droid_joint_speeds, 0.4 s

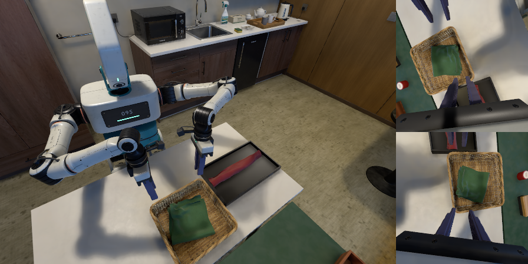R joints 91 12 -68 88 -99 103 169, 493 4 967, 19 11 -98, 98 -11 18, 40. L joints 116 51 -99 104 -74 85 -43, 475 210 969, 16 -12 -98, -98 11 -17, 24. Torso joints 267. Base. Camera 903 -22 1651, -64 33 -69, 43 90 3

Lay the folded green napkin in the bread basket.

done
